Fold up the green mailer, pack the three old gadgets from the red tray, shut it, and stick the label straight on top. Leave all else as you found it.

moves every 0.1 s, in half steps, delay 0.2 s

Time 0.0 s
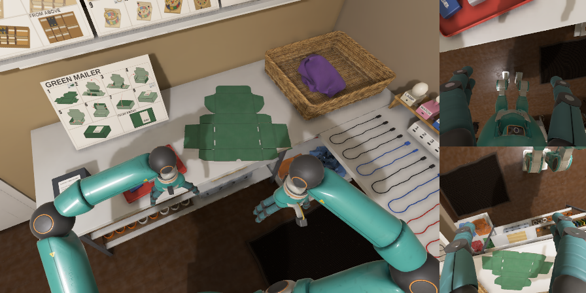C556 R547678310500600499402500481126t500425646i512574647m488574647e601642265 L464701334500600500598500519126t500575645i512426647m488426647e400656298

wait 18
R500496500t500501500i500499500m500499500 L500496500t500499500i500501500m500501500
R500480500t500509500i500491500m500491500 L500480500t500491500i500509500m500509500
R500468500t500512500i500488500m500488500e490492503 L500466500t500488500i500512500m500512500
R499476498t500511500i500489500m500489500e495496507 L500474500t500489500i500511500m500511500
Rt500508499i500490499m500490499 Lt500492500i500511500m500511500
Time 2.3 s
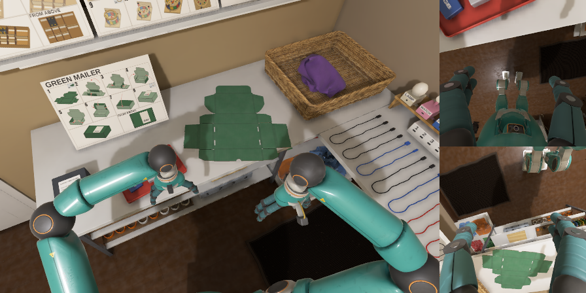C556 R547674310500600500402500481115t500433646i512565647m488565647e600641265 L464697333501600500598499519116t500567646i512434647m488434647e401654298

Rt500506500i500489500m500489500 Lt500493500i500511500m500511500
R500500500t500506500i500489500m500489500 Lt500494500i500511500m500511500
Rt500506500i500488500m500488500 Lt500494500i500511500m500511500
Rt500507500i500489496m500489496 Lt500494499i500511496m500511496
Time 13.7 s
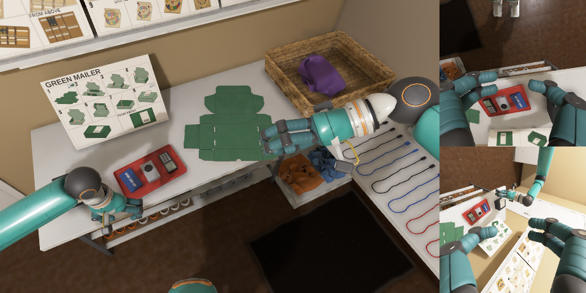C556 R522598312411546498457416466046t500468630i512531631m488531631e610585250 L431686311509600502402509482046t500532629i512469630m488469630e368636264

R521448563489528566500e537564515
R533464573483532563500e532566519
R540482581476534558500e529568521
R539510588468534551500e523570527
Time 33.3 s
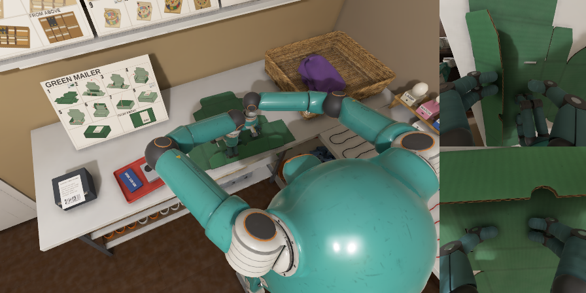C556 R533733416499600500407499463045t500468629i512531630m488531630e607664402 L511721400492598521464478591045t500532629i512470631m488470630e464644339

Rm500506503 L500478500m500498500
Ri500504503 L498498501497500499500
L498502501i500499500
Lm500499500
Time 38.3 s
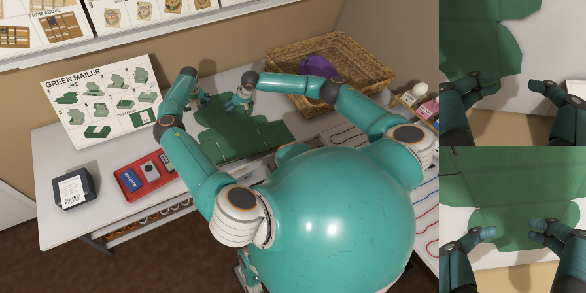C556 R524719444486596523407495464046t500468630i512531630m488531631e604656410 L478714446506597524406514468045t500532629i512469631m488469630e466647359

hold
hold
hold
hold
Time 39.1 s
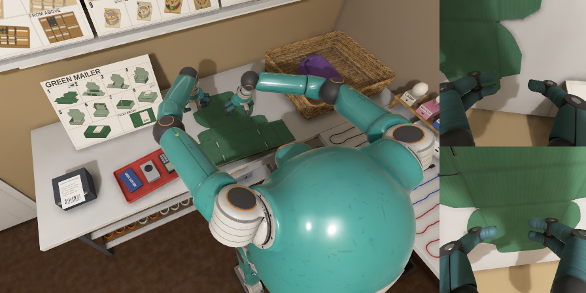C556 R524720444486596522407495464046t500468630i512531630m488531631e604656410 L478715447506597524406514468045t500532629i512469631m488469630e466647359

R499540503 L500562504
R500530500 L501544502
R501532497 L502530499
R503532496 L501522502
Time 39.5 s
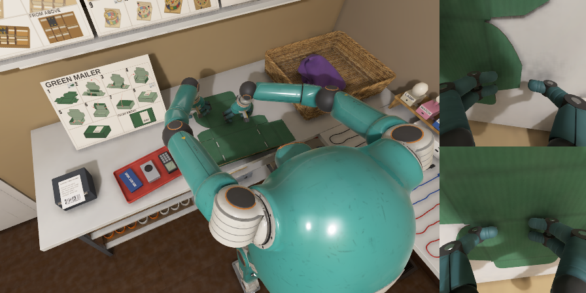C556 R524732445486596522407495464046t500468629i512531630m488531631e602663407 L478729447506597524406514467045t500532629i512469631m488469630e471654361

L500520504
R503530496t500500503i500500503 L497512504
Ri500500504
Rt500500504 L497508504t500501502
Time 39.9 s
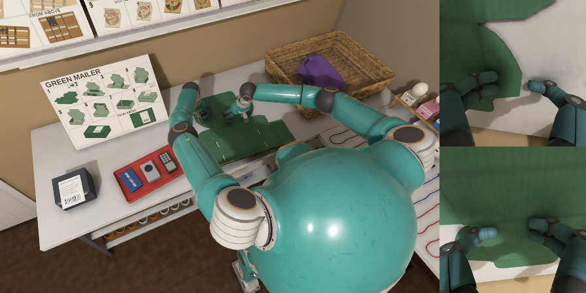C556 R523733445486596523407495464046t500468627i512531628m488531631e601663407 L478733447505597524406513467045t500531628i512469630m488469630e475657361

Ri500500505
Rt500501505i500501505 Lt500502503i500500501
Ri500501505 L500508504
L508508507
Rt500501505i500501505 L517510511t500503503
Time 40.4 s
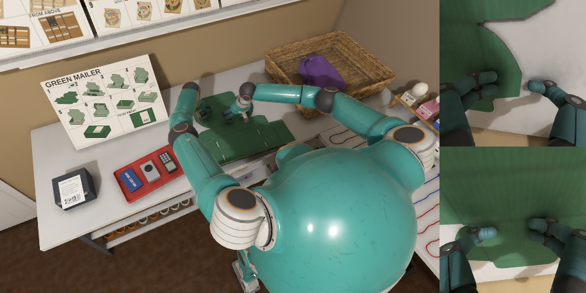C556 R523732445486596523407495464046t500467628i512530629m488531631e601663407 L478733446505597524406513467044t500531628i512469630m488469630e475657361

Ri500502505 L525510514t500502503
Ri500502505 L530512514
Ri500502505 L530512514t500500503i500498501
Rt500501504i500502505 L529514512t500499503i500498501
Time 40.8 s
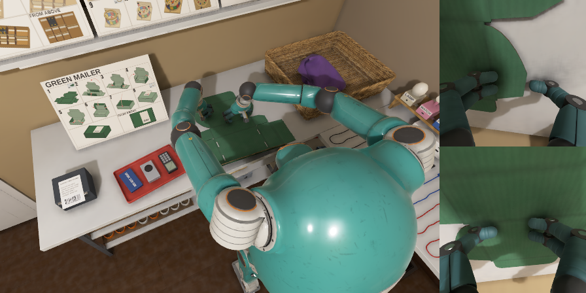C556 R523732445486596523407495464046t500468629i512530630m488531631e601663407 L481733448504597523406512467047t500534629i512470630m488469630e477657363

L526514511t500496503
Ri500503505 Lt500493503
Lt500491503
Lt500489503
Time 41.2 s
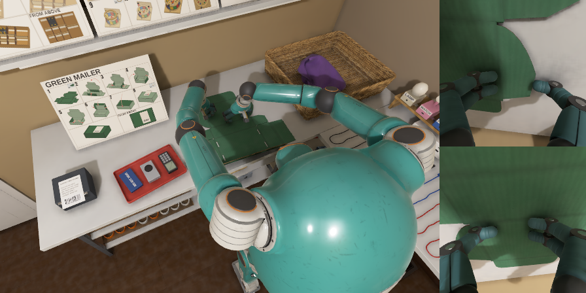C556 R523732445486596523407495464046t500468630i512530630m488531631e601663407 L483733449503597523406511466053t500539629i512469631m488469630e480657364

Lt500488502
Ri500504504 L518508509t500487502i500500499
L517498507t500486501
L518496509t500485500
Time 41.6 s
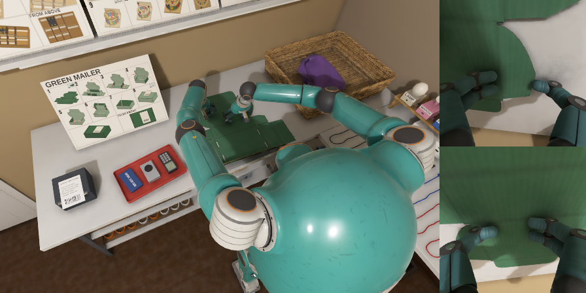C556 R524732445486596523407495464046t500468630i512530631m488531631e601663407 L483732448503597523406510466052t500538630i512468631m488469630e480657364

L519494510503502494500t500484498
L522492511
L522490511t500484495
Rt500500503i500504504 L523486510t500483494
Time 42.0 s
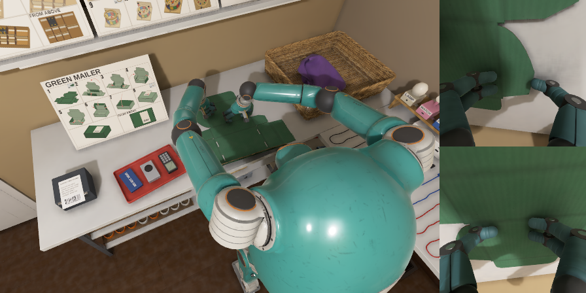C556 R524732445486596523407495464046t500468630i512531630m488531631e601663407 L483731449504597523407512466051t500537635i512469630m488469630e478656363

L525484509t500483493
L527486509t500482492
Ri500505504 L528490510t500482491
hold
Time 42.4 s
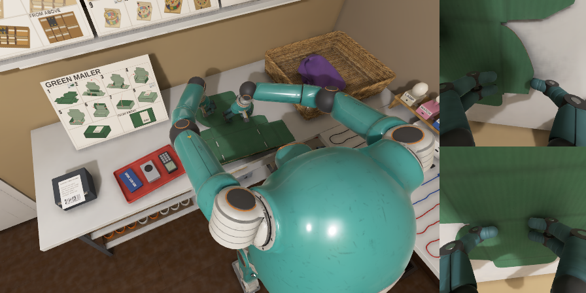C556 R524732445486596523407495464045t500468630i512530630m488531631e601663407 L483728449504597524406512467050t500536634i512469630m488469630e476655363

L529502508t500483492
Ri500506504
hold
Lt500485494
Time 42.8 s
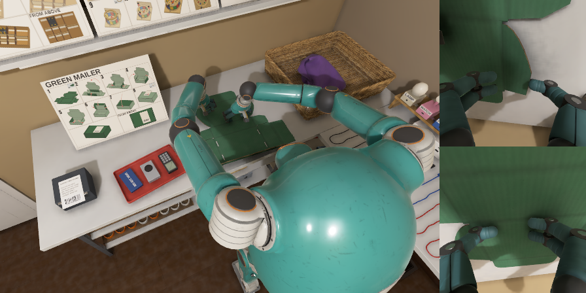C556 R524732445486596523407495464045t500468630i512530630m488531631e601663407 L483726449504597524406512467046t500533631i512469630m488469630e476654363

hold
Rt500499503 L531502507
Ri500507504 L526498507t500488497
L528500506t500490498
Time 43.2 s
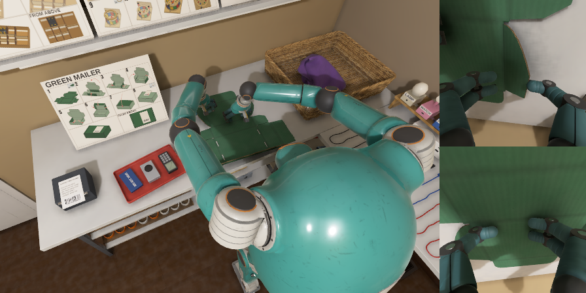C556 R524732445486596523407495464045t500468630i512530630m488531631e601663407 L484726450504597524406512467043t500529627i512469630m488469630e476654363

L528502506t500493500
L524502508t500497502
L512490510t500502502
Rt500498503i500507505 L514490509503502492500t500504502e498490501
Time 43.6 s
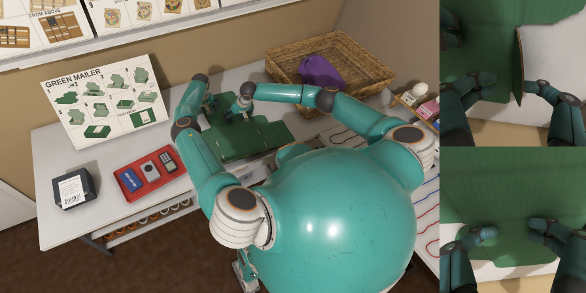C556 R524732445486596523407495464045t500469629i512531630m488531631e601663407 L488725450506597524406513468035t500521626i512469630m488469630e477654364

L519492510505504484500t500505502
L521496510507504478500t500505502
L524500508508506476500t500504501
Rt500498503i500508505 L525502509509506475500t500504501
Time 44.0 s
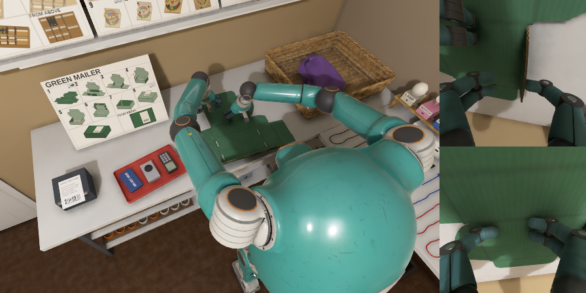C556 R524732445486596523407495464045t500468629i512531630m488531631e601663407 L492722452514595527407522470041t500527629i512469630m488469630e477652364

L529504512509506473500t500503501
L531510511507504478500
L531516511505504484500t500501501
Ri500509505 L529522512
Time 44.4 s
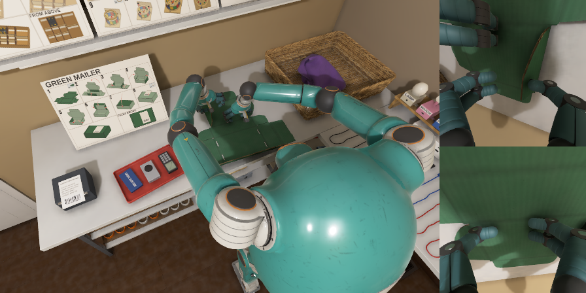C556 R524732445486596523407495464045t500468629i512530630m488531631e601663407 L498721454532589533412540476046t500532630i512469630m488469630e475656362

L524526512
L507512505499498503500t500499500
Rt500497503 L486492498496498509500
R502534495499498498500t500497504 L473480496495498512500
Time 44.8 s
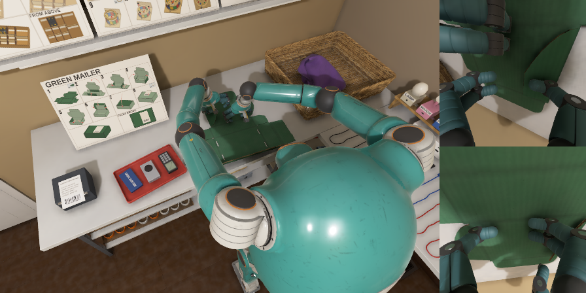C556 R524732445486596523407495464045t500468629i512531630m488531631e601663407 L504725456537587534414545478047t500533631i512469630m488469630e480659363

L473476496495496512500
Ri500510506 L471474492494496514500
L469466493494496514500
L467462492494498514500
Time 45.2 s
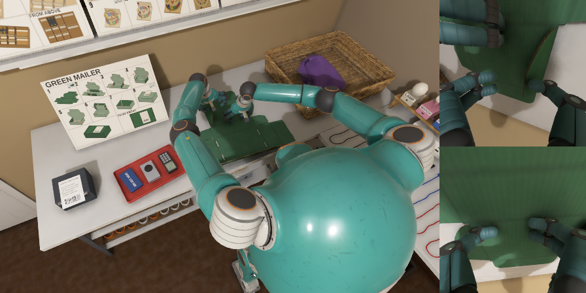C556 R524732445486596523407495464045t500468629i512531630m488531631e601663407 L499720454528591532411537474046t500533631i512469630m488469630e476656363

L467464492494498514500t500500499
L478478496496498509500e489474501
Rt500496504 L491494500
Ri500510506
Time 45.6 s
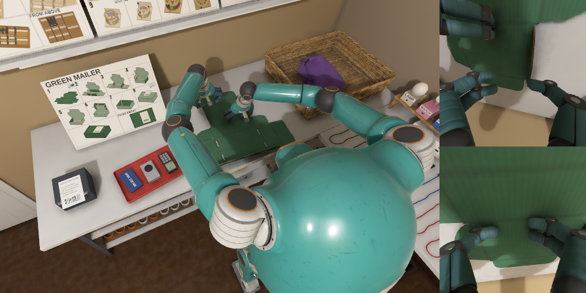C556 R524732445486596523407495464045t500469629i512531630m488531631e601663407 L492711452518594529408526471046t500532630i512469630m488469630e471649362

Ri500511506
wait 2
L497506504
L499508503
hold
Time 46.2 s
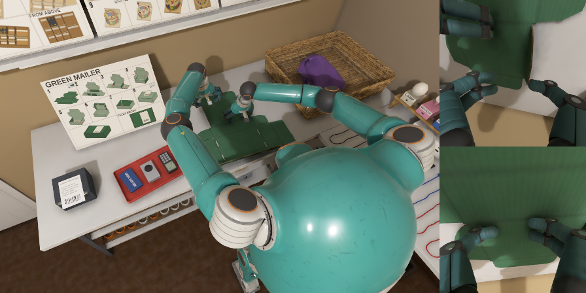C556 R524732445486596523407495464045t500468629i512531630m488531631e601663407 L492711451517594528408525471046t500532630i512469630m488469630e471647362

Rt500495504i500512506
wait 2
R500512496
R504488500
R525470526496498502500
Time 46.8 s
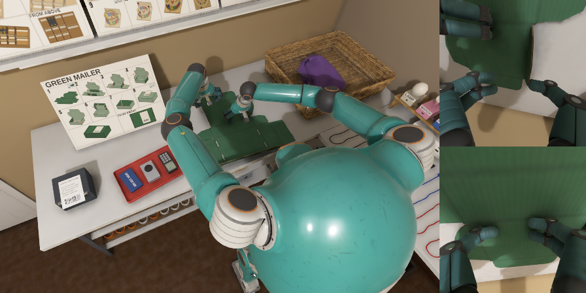C556 R524732445486596523407495464046t500468630i512531631m488531631e601663407 L492711451517594528408525471046t500532630i512469630m488469630e471648362

R547458552496498505500t500500499i500504501 L505500497499500503500
R564468566494498505500t500503497i500493496 L537512481499496512500
R569486572492498506500i500490495 L570526466498494522500
R571494576492498506500t500502498 L583530459496494527500
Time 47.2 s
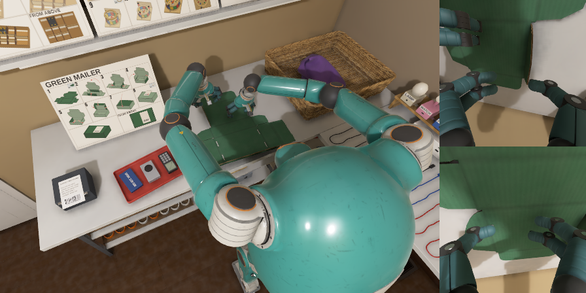C556 R529726451485597520407493463055t500464633i512542636m488531631e606660410 L492711452516595528408525471046t500532630i512469630m488469630e471647362

R565494570494498505500t500501500i500495498 L578530464495494525500
R542498541i500498499 L547556478497496515500
R514502513498500501500 L517578489
R500506500t500501499 L500558496
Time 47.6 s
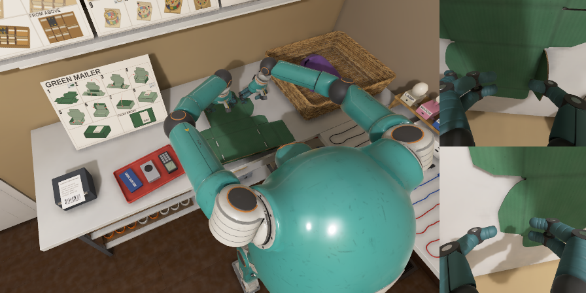C556 R543722467480597515409487462047t500467630i512532631m488531631e613657411 L508716445498596526406507466046t500532630i512469630m488469630e474647364

hold
Rt500500499
hold
hold
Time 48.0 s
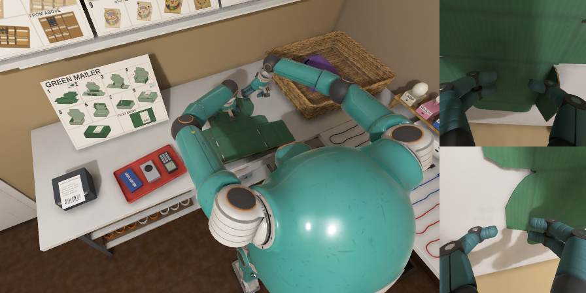C556 R544722469479597514409486462046t500468630i512531631m488531631e613657411 L509726443496597526406505466046t500532630i512469630m488469630e478652365

hold
R499506498 L501504497
R501508497 L502504495
hold
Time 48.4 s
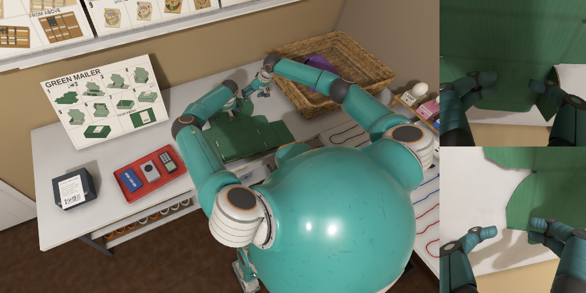C556 R545722469479597514409486462046t500468630i512531631m488531631e613657411 L510726443496597526406505466046t500532630i512469630m488469630e478652364

hold
R500502500
hold
R500520500 L501510502
R502550499500502500500 L501522502500502500500
R504558498e487520493 L501532502
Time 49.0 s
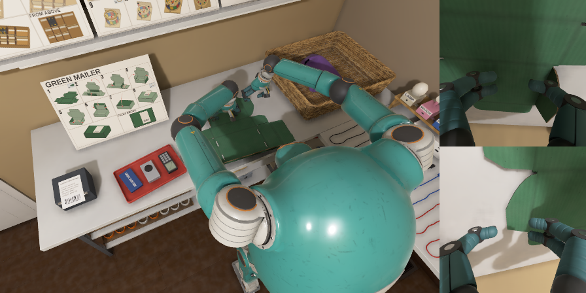C556 R545722469479597514409486462046t500468630i512531631m488531631e613657411 L510726443496597526406505466046t500532630i512469630m488469630e478652364

R502538499500502500500 L501532502
R500522500 L500530500e510510502
R501522497 L499532498
R501522497 L499530498
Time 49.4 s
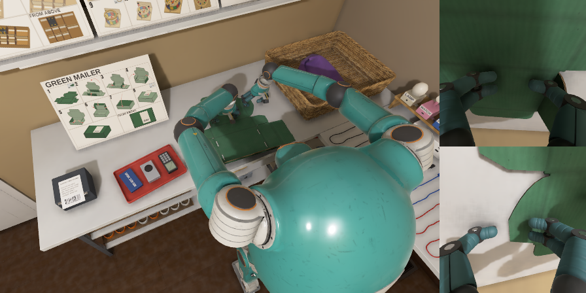C556 R545731469480597515408486463046t500468630i512531631m488531631e611661410 L510732443496597526406505466046t500532630i512469630m488469630e480655364

L500530496t500497500i500503501m500502499
Rt500499502 Lm500502500
Rt500499503 L500528496t500498502i500502503m500501500
hold
